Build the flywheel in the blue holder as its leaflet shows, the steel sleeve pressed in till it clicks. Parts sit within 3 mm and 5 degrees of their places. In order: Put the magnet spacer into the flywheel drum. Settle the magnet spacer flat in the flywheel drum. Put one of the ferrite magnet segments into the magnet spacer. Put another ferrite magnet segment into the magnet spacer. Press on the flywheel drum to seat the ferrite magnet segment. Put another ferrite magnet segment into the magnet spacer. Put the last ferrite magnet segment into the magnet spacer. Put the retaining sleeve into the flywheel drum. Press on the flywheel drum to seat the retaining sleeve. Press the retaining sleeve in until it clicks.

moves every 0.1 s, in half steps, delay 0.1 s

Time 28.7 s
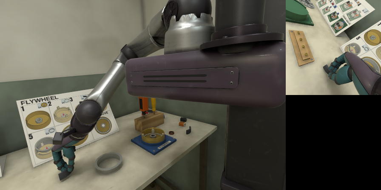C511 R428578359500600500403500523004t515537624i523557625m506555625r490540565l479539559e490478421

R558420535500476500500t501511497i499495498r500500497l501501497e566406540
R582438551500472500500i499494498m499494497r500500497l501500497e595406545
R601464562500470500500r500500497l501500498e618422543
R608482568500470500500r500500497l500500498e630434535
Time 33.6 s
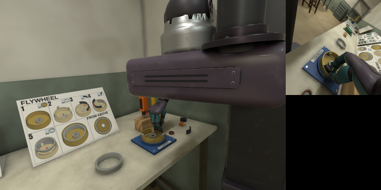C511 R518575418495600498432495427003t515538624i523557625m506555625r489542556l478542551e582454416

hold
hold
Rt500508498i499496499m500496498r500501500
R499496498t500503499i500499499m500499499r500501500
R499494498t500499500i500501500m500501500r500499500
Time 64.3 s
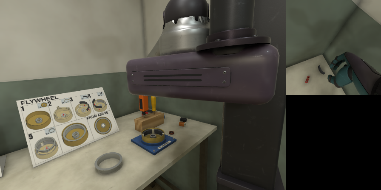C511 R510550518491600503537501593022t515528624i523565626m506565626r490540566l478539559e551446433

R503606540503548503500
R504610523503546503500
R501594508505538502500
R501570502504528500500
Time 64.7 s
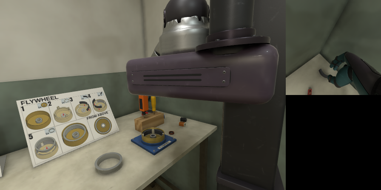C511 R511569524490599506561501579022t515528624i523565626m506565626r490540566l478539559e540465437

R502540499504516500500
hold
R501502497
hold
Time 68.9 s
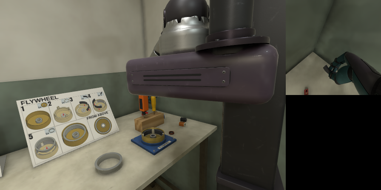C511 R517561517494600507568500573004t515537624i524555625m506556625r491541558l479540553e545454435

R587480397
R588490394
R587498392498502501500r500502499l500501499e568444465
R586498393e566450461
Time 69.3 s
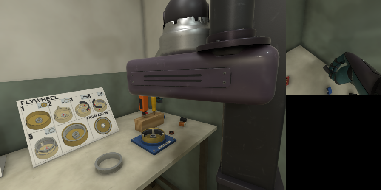C511 R533559499493600506569500572004t515537624i524555625m506556625r490542556l478542551e558442429

R582500390499504498500e563456460
R573500386e558458458
R552498378e549464462
R525498372498502501500e540470467
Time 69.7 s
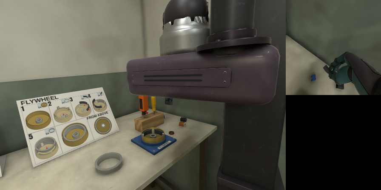C511 R546559480494600506570500571004t515537624i524555625m506556625r490543555l478542551e568434422

R490498371e521482479
R461500375500504500500e506494495
R438500383
R427500388
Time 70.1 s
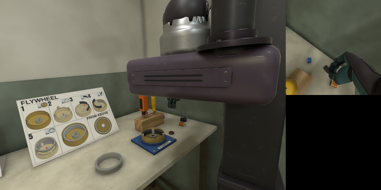C511 R543559460494600506571500570004t515537624i524555625m506556625r490543555l478542551e571432420

R422500390498502501500e460522527
R419500389e458532532
R417498390500502500500e449540538
R419498389500502500500e439550541
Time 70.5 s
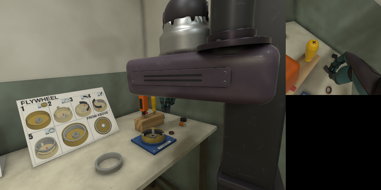C511 R528559439494600506572500569004t515537624i524555625m506556625r490543555l478542551e563437426

R420500391500502500500e427558542
R420500391e418566542
R420502391500504500500
R420508391
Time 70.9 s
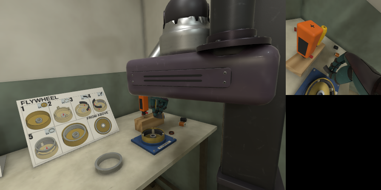C511 R513558420494600507573500568004t515537624i524555625m506556625r490543555l478542551e549448433

R424526396e381602528
R431544406498502501500e386610514
R454556433
R475556463
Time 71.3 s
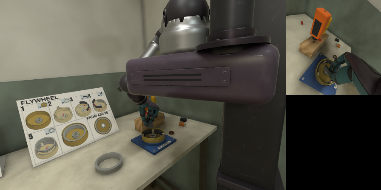C511 R502564404494600506574500567004t515537624i524555625m506556625r490543555l478542551e533461437

R493538485
R499518494500500500500t502511496
R501504497
hold
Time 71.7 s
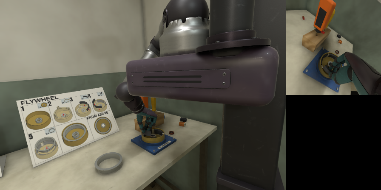C511 R500570401494600506575500567003t515537624i524555625m506556625r490543555l478542551e526471437

hold
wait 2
R503500501
hold
hold
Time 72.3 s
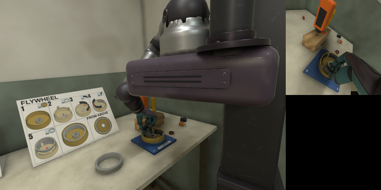C511 R500570402494600506575500567003t516537624i524555625m506556625r490543555l478542551e526471437

hold
hold
R501502497502504499500
R501506497505506496500
R501510497e492524497
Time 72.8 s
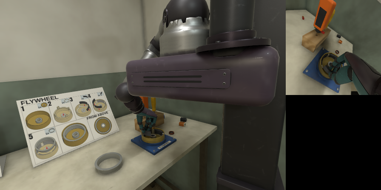C511 R500571402495600507576499565003t516537624i524555625m506556625r490543555l478542551e525472437

R501510497e497518499
R502510499
R502512499
R502512499
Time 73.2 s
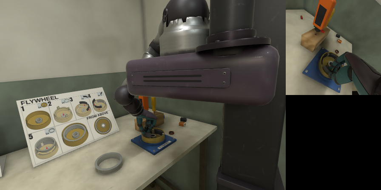C511 R500572402496600508576498565003t516537624i524555625m506556625r490543555l478542551e525474436

R502510499
R502510499
R502510499
hold
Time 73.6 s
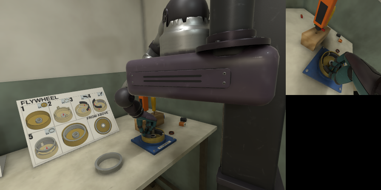C511 R500575402496600508576498565003t516537624i524555625m506556625r490543555l478542551e524476436

hold
hold
Rt501508498i499495499m499496499
R501496497t500503499i500498499m500499499
R501494497t500499500i500501500m500501500
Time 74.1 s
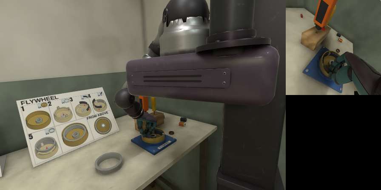C511 R500575402496600508576498565004t515537624i524555626m506556625r490543555l478542551e524476436

R502494499t500497500i500504500m500503500
R502494499t500495500i500505500m500505500
Rt500493500i500508500m500507500r500498504l500498503
Rt500496500i500506500r500499503l500499503
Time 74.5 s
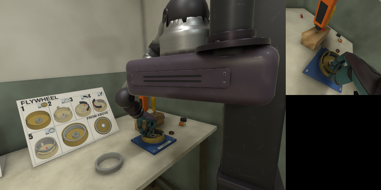C511 R500574402496600508576498565012t515533624i524560626m506560625r490543556l478542551e524475436

Rt500498500r500498507l501498505
Rr500499504l501499502
R502498499t500494500i500505500m500505500l500500502
R501484497t500493500i500507500m500507500r500500502l501499503
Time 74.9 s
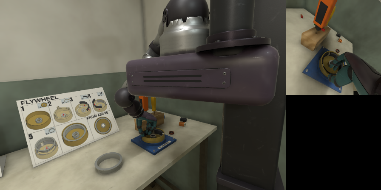C511 R500574402496600508576498565020t515530624i524565626m506564625r490541562l478540555e524475436

R496470495
R478460479497500499500r500500502l501499503
R453460460r500500502e442488493
R430472442495498498500r500500502e406494486
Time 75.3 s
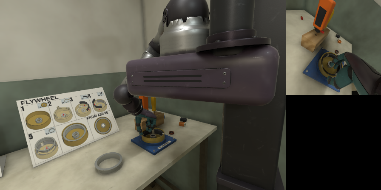C511 R498569400496600508576498565033t515523624i524571626m506571625r490541564l479539559e521473436

R417484434495496498500e378494472
R413496430494496496500e374500465
R413504430494496496500e385510460
R417520432492496497500e403530456
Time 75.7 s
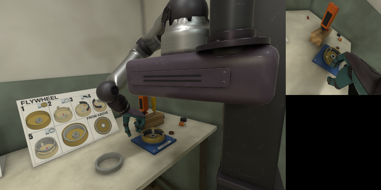C511 R483567389498600505575498566034t515523624i524571626m506571625r490541566l479539559e499473430

R424534438e421546457
R447544456495498498500
R471544474496498500500
R491532491
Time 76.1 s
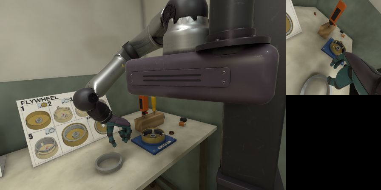C511 R471573379500600501574499567034t515523624i524571626m506571625r490541566l479539559e488480424

hold
hold
hold
R502514499t500504500i500494500m500495500
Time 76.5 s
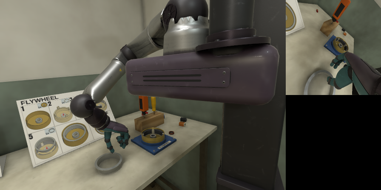C511 R470576378500600500574500568034t515523624i524571626m506571625r490541566l479539559e488481423

R503530501500498500500
R503544501t500504500i500494500m500495500
R503546501t500504500i500494500m500495500
R502538499500500500500i500494500m500495500
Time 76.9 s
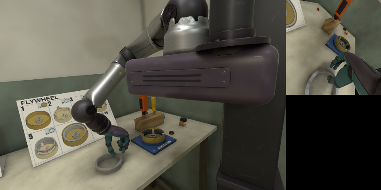C511 R470582378500600500573500568022t515527624i524564626m506565625r490541566l479539559e487484422

R504524498t500503500i500494500m500495500
R503512501t500504500i500494500m500495500
Ri500494500m500495500
Rt500504500i500493500m500495500
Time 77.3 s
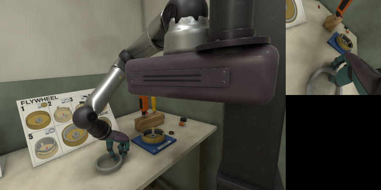C511 R471586378500600500573500568013t515531624i524557626m506559625r490541566l479539559e486486421

R502498499t500504500i500494499m500495500
Rt500504500i499498499m500494500
Rt500504500m500495500
Rt500506498i499496499m500497498
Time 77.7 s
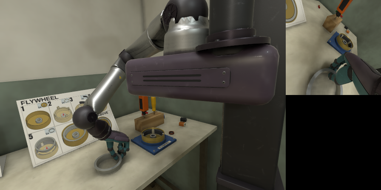C511 R471586378500600500573500568003t515535624i524553625m506553626r490541566l479539559e486486421

R502496499t502521491i497487495m499491494r500500498l500501498
R502482499t504532484i495481491m498486491r500500497l500500497e507496506
R503462501t504532483i495481490m498486491l501500497
R510434508498500501500t504532483m498486491r500500497l501500497
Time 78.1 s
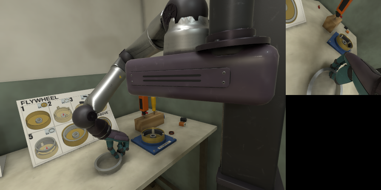C511 R471583378500600500573500568000t515539623i524549624m507550624r490541563l479539557e487485422

R524414520495500502500i495483492m497485491r500500497
R546414538491500504500t505533482l500500498e576424551
R570430558491500504500t506536480i495481490m498484490r500500497l500500498e608424559
R588456574491500504500i495481490l500500498e630430555
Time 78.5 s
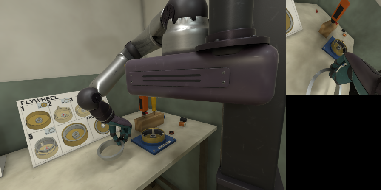C511 R477569384498600496573504568000t515539623i523549625m507550624r490540560l479539554e498473430

R596476582489500505500t506536479r500501497l500501498e642432543
R599490583489500505500e648432532
R599496583489500505500e651434517
R599498583491500504500r499501499l500501499e649432505
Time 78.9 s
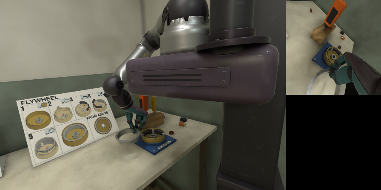C511 R494567398495599489573511568000t515539623i523549625m506550624r491541557l479540552e524461436

R597498583491500504500
R599502583491498504500
R595506580491498504500r500501499l500501499e623438471
R578514566493500503500
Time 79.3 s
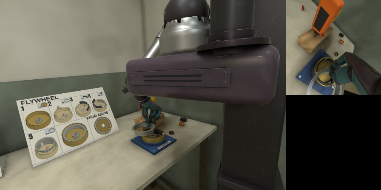C511 R510567413493598483572517568000t515539623i523549625m506550624r490542557l478541551e548449434

R556518545495500502500
R528514523496500502500
R510506508
hold
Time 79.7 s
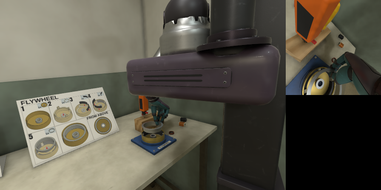C511 R517570419492598480572520567000t515539623i523549625m506550624r490543556l478542551e556447432

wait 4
R499498498
hold
hold
R499502498
R499506498
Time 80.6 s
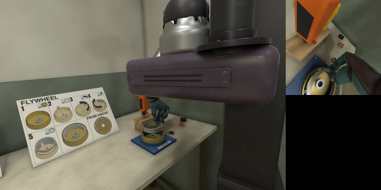C511 R517570419492598481572519567000t515539623i523549625m506550624r490543556l478542551e556447432

R499510498
R499512498503500501500
R501512497
R501512497
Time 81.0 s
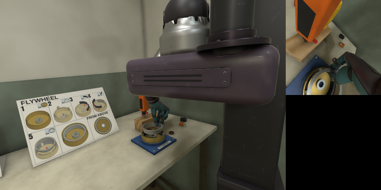C511 R517572419491598481572519567000t515539623i523549625m506550624r490543556l478542551e555449432

R502512499
R500512500
R501510497
R501508497
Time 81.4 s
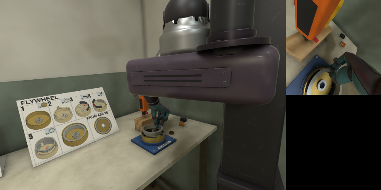C511 R517574419491598482572519567000t515539623i523549625m506550624r490543556l478542551e554451433

R501508497
R499508498
R499508498
hold
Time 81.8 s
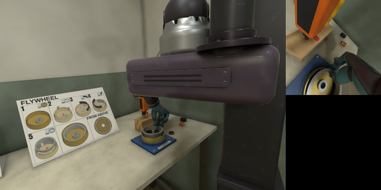C511 R517576419491598482572519567000t515539623i523549625m506550624r490543556l478542551e554453433

hold
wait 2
R502498499503500501500
Re510508498
hold
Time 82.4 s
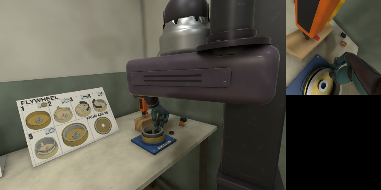C511 R517576419491598482572519567000t515539623i523549625m506550624r490543556l478542551e554453433

R502498499500502500500
hold
hold
hold
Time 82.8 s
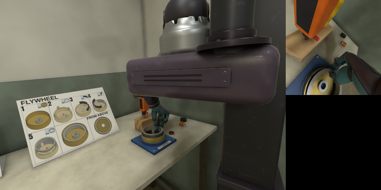C511 R517576419491598483572518567000t515539623i523549625m506550624r490543556l478542551e555454433

hold
hold
R502500499
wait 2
Rt503520492i497491496m499492496
R502498499t500501500i500501500m500499500
R502496499t500498500i500502500m500502500
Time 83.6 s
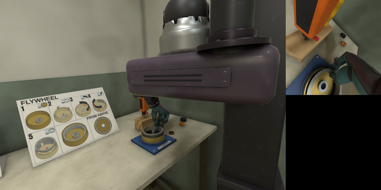C511 R517576419491598483572518567000t514538623i523549625m505550624r490543556l478542551e555454433

Rt500497499i501504500m501505500
R501496497t500491499i501513500m500513500r500499502l500499501
R501494497t501477500i501528500m500525501r500497503l501498505
R501486497t501467500i501541499m500533501r500498506l500499504
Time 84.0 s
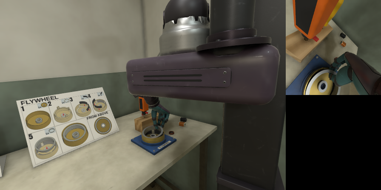C511 R517575419491598483572518567010t514531623i523554623m506558623r490542557l478541551e555453433

R501480497502500499500t501474500i500547498m500539499r500499504l501498504
R490480487507500497500t500486500i499525499m500521500r500500503l500499504
R479484472513500494500i499505501m500507500r500500502l501499504
R470490463516500493500i500494503m500497502r500500502
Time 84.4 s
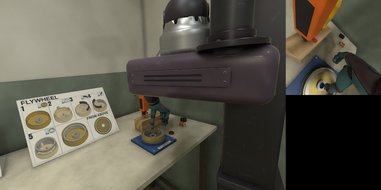C511 R517572418492599485572516567082t515501624i523600623m506596624r490540562l478539557e552452434

R467492460517500490500m500497501r500500502
R469492461519500489500r500500502l500500501
R470494463517500490500r500500502e424548512
R481496472513500494500e448538506
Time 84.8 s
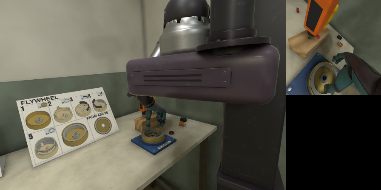C511 R511571412498600496573504568078t515501624i523593625m506593625r490540565l479539559e539459436

Re479522503
hold
R502498499
hold
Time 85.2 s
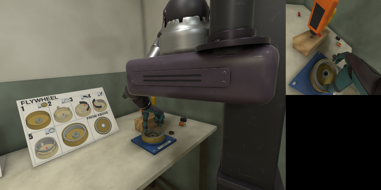C511 R510571410500600500573500568078t515501624i523593625m506593625r490540566l479539560e536462437

R500500500
R501508497
R501518497
R500522500
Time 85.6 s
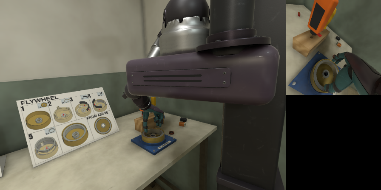C511 R509571410500600500573500568078t515501624i523593625m506593625r490540566l479539560e536462437

R500524500
R500520500
R501516497
R500514500
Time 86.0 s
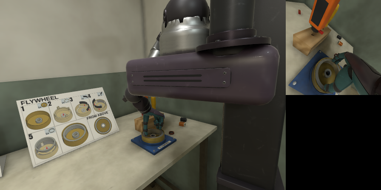C511 R509575410500600500573500568078t515501624i523593625m506593625r490540566l479539560e534466437

R500514500
R500518500m501500501
R499522498
R499524498
